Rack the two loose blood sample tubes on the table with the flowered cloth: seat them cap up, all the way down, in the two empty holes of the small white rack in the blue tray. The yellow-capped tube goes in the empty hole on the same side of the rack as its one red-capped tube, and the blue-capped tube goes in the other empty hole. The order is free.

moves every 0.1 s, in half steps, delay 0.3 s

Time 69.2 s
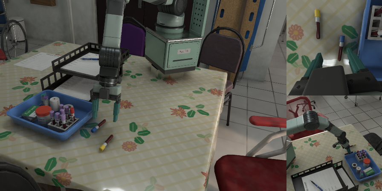C530 R469635434494596471401498514069e481522509

R491502498508464499500
R490502496507464501500
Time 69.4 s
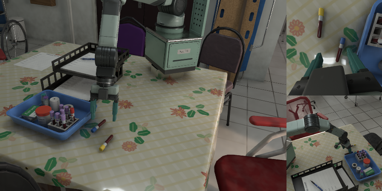C530 R468634433497596474400498501069e478525510

R493504496506464500500
R494506498506466500500
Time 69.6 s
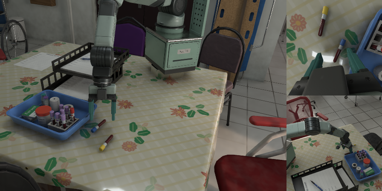C530 R467634433502597476401498487069e475529512

R494508498504472501500
R496506499503480500500
